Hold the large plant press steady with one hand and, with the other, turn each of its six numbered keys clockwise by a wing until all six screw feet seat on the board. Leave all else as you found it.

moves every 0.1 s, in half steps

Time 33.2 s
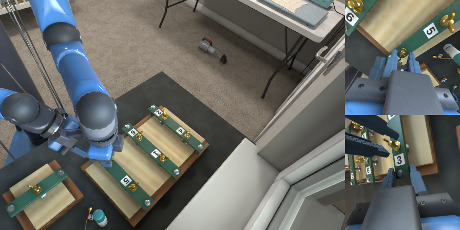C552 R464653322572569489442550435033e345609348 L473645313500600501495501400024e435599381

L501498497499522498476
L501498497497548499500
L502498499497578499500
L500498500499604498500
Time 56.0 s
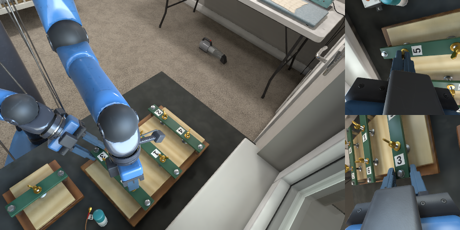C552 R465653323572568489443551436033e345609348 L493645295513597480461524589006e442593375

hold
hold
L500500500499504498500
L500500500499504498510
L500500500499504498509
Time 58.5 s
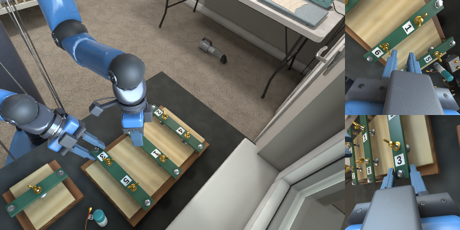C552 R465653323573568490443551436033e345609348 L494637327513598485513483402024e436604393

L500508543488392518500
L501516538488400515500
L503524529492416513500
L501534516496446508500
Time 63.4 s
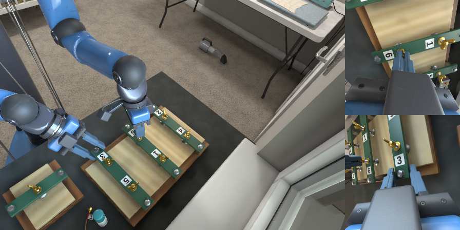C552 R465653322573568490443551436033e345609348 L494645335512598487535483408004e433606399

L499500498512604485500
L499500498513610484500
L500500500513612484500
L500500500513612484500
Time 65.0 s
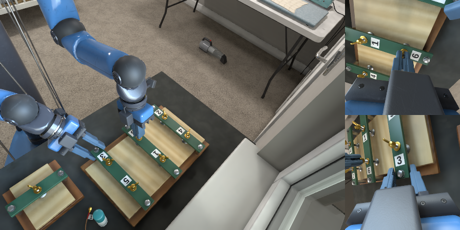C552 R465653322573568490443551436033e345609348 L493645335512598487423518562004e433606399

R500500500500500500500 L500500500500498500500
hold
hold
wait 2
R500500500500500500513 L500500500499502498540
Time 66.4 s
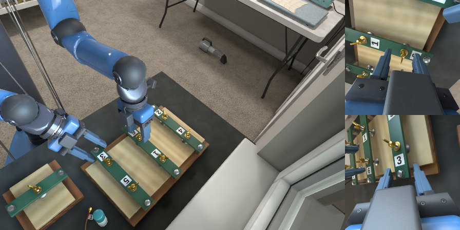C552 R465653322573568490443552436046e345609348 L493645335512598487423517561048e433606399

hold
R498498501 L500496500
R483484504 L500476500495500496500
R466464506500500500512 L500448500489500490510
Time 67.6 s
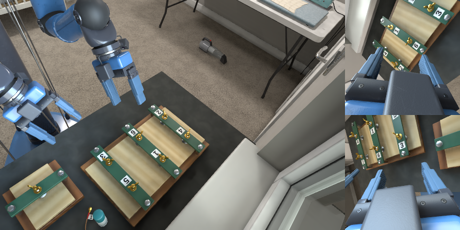C552 R447627325560580492435543437079e340610349 L485617344539582459420552529080e416610418

hold
hold
L498500501
R500498500
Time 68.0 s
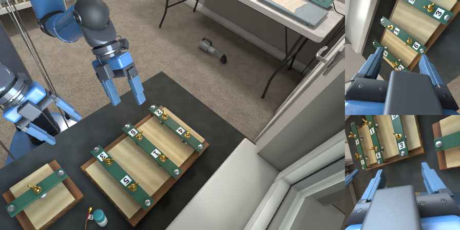C552 R447627325560580492435543437079e340610349 L485618344539582459420552530080e415610418

hold
hold
hold
hold
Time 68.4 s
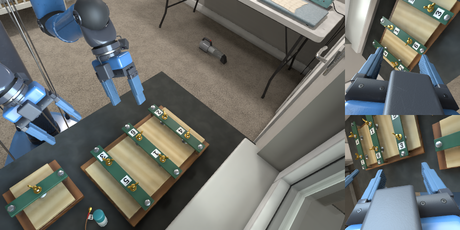C552 R447627325560580492435543437079e340610349 L485618344539582459420552530080e415610418

hold
hold
hold
hold
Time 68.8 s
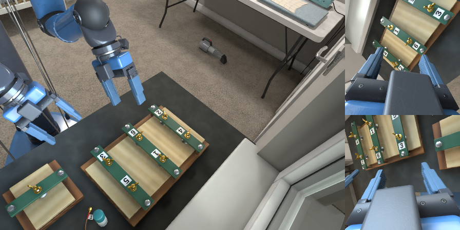C552 R447627325560580492435543437079e340610349 L485618344539582459420552530080e415610418

done
